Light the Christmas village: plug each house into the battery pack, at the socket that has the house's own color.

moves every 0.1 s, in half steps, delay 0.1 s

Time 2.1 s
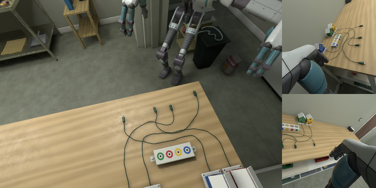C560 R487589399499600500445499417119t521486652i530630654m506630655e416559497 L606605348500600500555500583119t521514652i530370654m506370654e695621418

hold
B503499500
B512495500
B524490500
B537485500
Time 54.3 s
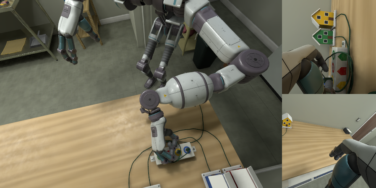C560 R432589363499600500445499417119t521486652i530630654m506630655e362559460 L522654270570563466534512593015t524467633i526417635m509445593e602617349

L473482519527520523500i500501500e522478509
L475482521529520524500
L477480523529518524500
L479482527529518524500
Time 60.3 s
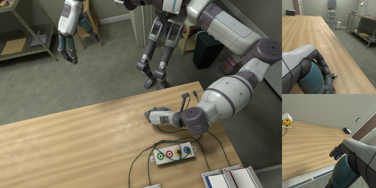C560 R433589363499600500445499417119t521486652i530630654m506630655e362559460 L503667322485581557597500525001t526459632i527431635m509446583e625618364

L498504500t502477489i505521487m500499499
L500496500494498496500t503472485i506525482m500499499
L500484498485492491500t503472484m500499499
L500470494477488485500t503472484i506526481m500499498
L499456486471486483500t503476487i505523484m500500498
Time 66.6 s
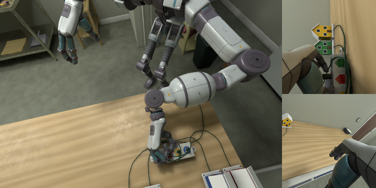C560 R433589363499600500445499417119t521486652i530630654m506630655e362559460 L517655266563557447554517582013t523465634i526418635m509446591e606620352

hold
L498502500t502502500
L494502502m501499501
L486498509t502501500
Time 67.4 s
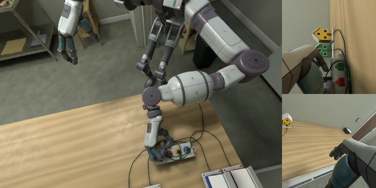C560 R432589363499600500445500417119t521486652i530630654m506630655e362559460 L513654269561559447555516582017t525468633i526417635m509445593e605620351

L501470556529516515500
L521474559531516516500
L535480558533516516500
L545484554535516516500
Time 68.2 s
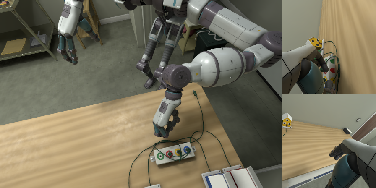C560 R432589363499600500445500417119t521486652i530630654m506630655e362559460 L519648291537586465571498571015t524467633i526417635m509445593e628607365

L556498545535516518500
L558500543533516516500
L558502543533516516500
L558504545535518518500
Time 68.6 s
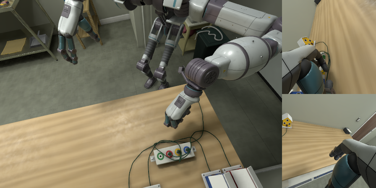C560 R432589363499600500445499417119t521486652i530630654m506630655e362559460 L531648302522596484580491559015t524467633i526417635m509445593e641600378

L558506543535518518500
L558508543535516518500
L556508543533516516500e528486543
L558512543533516516500
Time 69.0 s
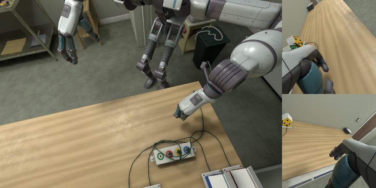C560 R433589363499600500445499417119t521486652i530630654m506630655e362559460 L542649312510599504588489546015t524467633i526417635m509445593e650594389

L556512543533518516500
L556518543535518516500
L554520543535518516500
L548524542535516516500
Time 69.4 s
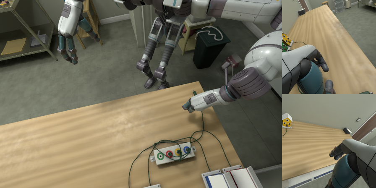C560 R433589363499600500445499417119t521486652i530630654m506630655e362559460 L553651323501597526594491533015t524467633i526417635m509445593e654591397

L542528540535516516500
L530528532533518516500
L517526523531518514500
L507520514525512511500
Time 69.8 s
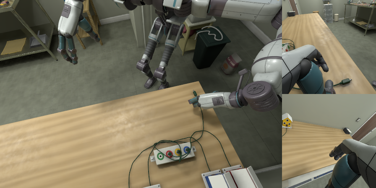C560 R433589363499600500445499417119t521486652i530630654m506630655e362559460 L561655332494588547598497520015t524467633i526417635m509445593e654591398

L500512506516508505500
L500504502508504502500
hold
hold
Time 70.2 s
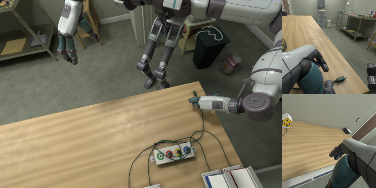C560 R432589363499600500445499417119t521486652i530630654m506630655e362559460 L562658334493581558599500513015t524467633i526417635m509445593e652594393

hold
L498500504
L497502510500498500500
L495506524
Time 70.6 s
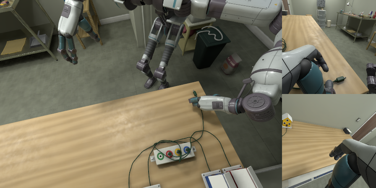C560 R433589363499600500445499417119t521486652i530630654m506630655e362559460 L562658334493581558599500513015t524467633i526417635m509445593e652594393

L494510536500498502500
L494516542500498502500
L494524538
L495534528500498500500
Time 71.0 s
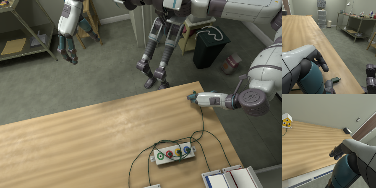C560 R433589363499600500445499417119t521486652i530630654m506630655e362559460 L560660341492581558599500514015t524467633i526417635m509445593e654591397

L497538516
L498530508
L498518504
hold
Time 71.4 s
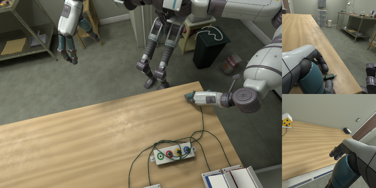C560 R432589363499600500445499417119t521486652i530630654m506630655e362559460 L560667345491581558599500515015t525467633i526417635m509445593e655591398

L500508500i500501501
Lt499496501i501504501
hold
L500508502i500505500
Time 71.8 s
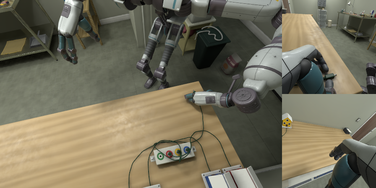C560 R432589363499600500445499417119t521486652i530630654m506630655e362559460 L560667345491581558599500515014t526466633i526419635m509445593e655591398

Lt498497500i500505500
Li500505500
Lt498497500i500505500
Li500505500
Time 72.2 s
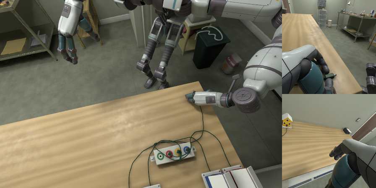C560 R433589363499600500445499417119t521486652i530630654m506630655e362559460 L560667345491581558599500515008t526463633i527425635m509445593e655591398

Lt498497501i500504501
Lt498496501i500504501
Lt498499500i500502500
Lt498498499i500502498
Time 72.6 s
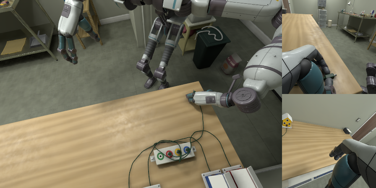C560 R433589363499600500445499417119t521486652i530630654m506630655e362559460 L560667345491581558599500515003t526461633i527430636m509445593e655591398

Lt499496498i501504497m500500496
Lt499494498i501506497
Lm500500496
Lt499493499i501506498m500500496
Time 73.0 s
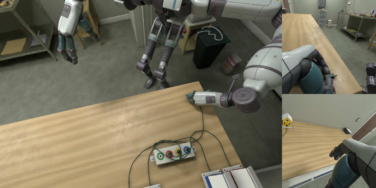C560 R433589363499600500445499417119t521486652i530630654m506630655e362559460 L560667345491581558599500515002t526460632i527431634m509445589e655591398

Lm500500496
Lm500500496
Lt499493498m500500496
Lt499490497i501508496m500500496
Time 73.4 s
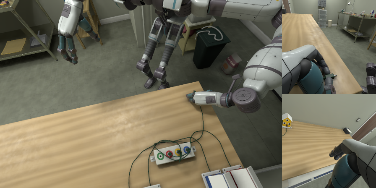C560 R433589363499600500445499417119t521486652i530630654m506630655e362559460 L560667345491581558599500515001t526460632i527431635m509445585e655591398

L498504500t500482492i503516490
L498500500500498500500t502472485i505524483
L494488496492494496500i506525482m500499499
L489472491483492491500t503472484i505527480m500499499
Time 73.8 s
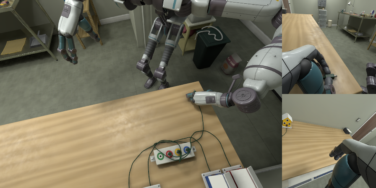C560 R433589363499600500445499417119t521486652i530630654m506630655e362559460 L560667345491581558599500515000t525459632i529431635m509445581e655590399

L479458477475488487500t503474486i505525482m500499498e509494520
L468450466471484485500t503478488i505523484m500499498
L456452454469482484500t503481491i504519488m500499497
L447458447469484484500t503484492i504517489
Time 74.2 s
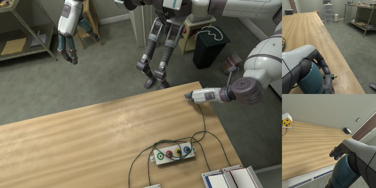C560 R433589363499600500445499417119t521486652i530630654m506630655e362559460 L556660340494590544597495524000t524458633i527431636m509444579e657589402

L443466441469484484500t503481490i504520487
L443470439467484484500t504478489i505522485m500501501
L443474439467484484500t504476487i506524483
L443476439467484484500t504473484i506527480
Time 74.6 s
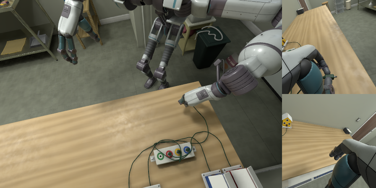C560 R432589363499600500445499417119t521486652i530630654m506630655e362559460 L545653327501597524592490537001t524458633i527431636m509443577e653591396

L443478437467482484500t505472484i507528479
L441482435467484482500
L443484435467484482500
L442486433467484482500
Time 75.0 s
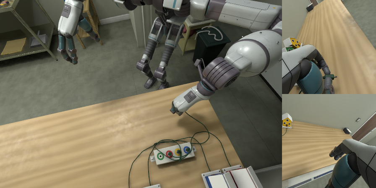C560 R433589363499600500445499417119t521486652i530630654m506630655e362559460 L534648314511599502586489550000t524458633i527431637m509444578e646596384

L444488433467482484500
L444492433467484482500e432532429
L444494431465484482500
L444494429465484482500
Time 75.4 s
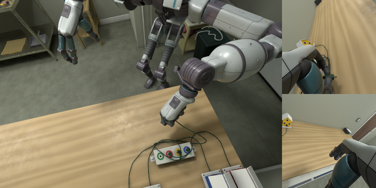C560 R433589363499600500445499417119t521486652i530630654m506630655e362559460 L523645299524596483578491562000t524458633i527431637m509444578e634604370

L446498431467484482500
L450500429467484482500
L454504426467482482500
L458508424467482482500
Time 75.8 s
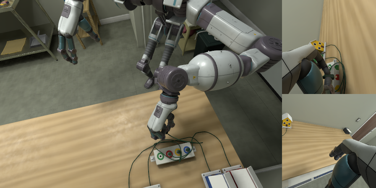C560 R432589363499600500445499417119t521486652i530630654m506630655e362559460 L512643284538586466570498572000t524458633i527431637m509444578e618611357

L466516428467484480500e424526460
L478522433467484480500e436522469
L493526450467484480500
L504526468469484482500
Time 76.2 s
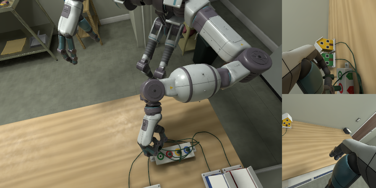C560 R432589363499600500445499417119t521486652i530630654m506630655e362559460 L506645269552572454561507579000t524458633i527431637m509444578e602616349

L509520483475488485500
L506512494483494491500
L504508500t506473485i507526480
Lt505477488i505523483m500499499
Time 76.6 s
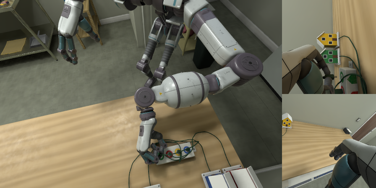C560 R432589363499600500445499417119t521486652i530630654m506630655e362559460 L507648264562558448555516582000t524458633i527431637m509444578e597620347

Lt505480490i505520486m500499497
Lt504484493i504517489
Lt503487494i503514491m500500499
Lm500501502
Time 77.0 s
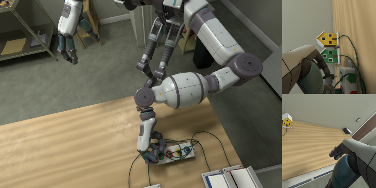C560 R432589363499600500445499417119t521486652i530630654m506630655e362559460 L507648264563557447555516582001t525459633i527431636m509443575e597620348

hold
hold
hold
L502504500502498498500
